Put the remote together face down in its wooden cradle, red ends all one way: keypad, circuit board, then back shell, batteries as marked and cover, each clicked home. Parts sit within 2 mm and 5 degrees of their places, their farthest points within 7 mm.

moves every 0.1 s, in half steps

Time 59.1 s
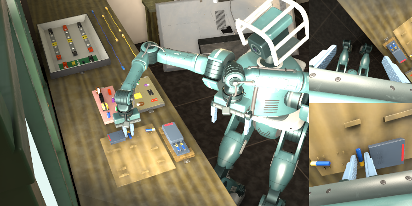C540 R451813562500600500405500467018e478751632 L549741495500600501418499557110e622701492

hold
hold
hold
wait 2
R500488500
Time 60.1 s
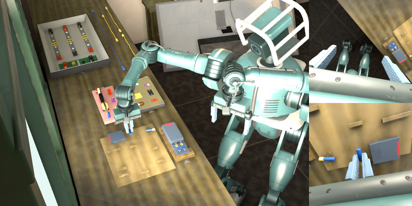C540 R452806561500600500405500467009e478750632 L549741495500600501418499557110e622701492

R555458476
R575474467
R592490460
R600500457500498500500
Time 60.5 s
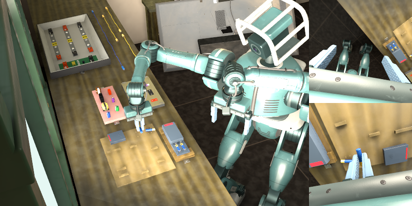C540 R465800556500600501405500467009e477748630 L549741495500600501418499557110e622701492

R602500455
R602500455
R600500457498500499500e493470447
R600498457e495464441
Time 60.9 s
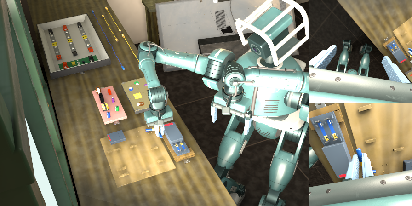C540 R488800546500600501406500467009e476743620 L549741495500600501418499557110e622701492

R596498459
R584500464
R567504471
R547510479
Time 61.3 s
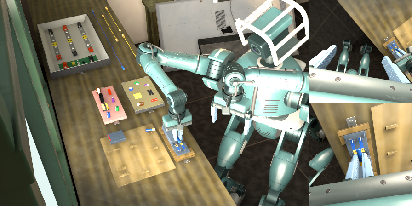C540 R506800538500600501406500467009e475737607 L549741495500600501418499557110e622701492

R526518488
R512520495
R504518498
R500510500
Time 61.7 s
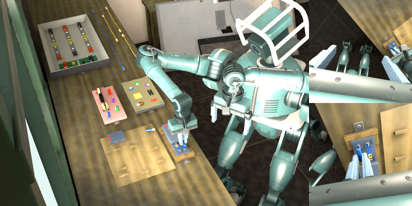C540 R510804537500600500406500467009e475738603 L549741495500600501418499557110e622701492

R499506502500498500500
hold
hold
hold
R498506499
